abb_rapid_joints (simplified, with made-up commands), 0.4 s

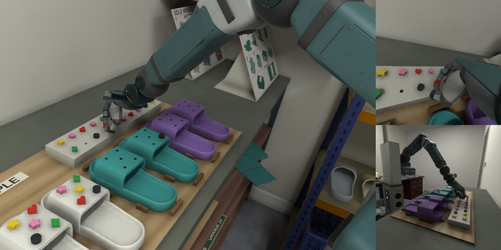R joints 90 61 78 0 26, 88 -712 46, 26 -12 -96, -35 -94 2, 4, tips 18 32 106, 18 58 108, 6 44 67. Torso joints 705. Base. Camera 496 -75 518, -66 -57 -50, -71 68 16
MoveAbsJ [90.0,60.8,78.2,-0.3,25.7], v10, fine, tool0;
g_MoveTo 4.0;
Set_thumb [18.1,32.0,106.2];
Set_index [18.5,58.1,108.4];
Set_middle [6.5,44.0,67.3];
Set_torso [705.3];
Set_base [0.0,0.0,0.0];

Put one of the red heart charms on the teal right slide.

MoveAbsJ [91.2,48.9,93.4,-2.6,23.6], v200, fine, tool0;
g_MoveTo 2.4;
Set_thumb [17.2,32.1,106.0];
Set_index [19.0,55.1,107.1];
Set_middle [6.5,43.9,68.0];
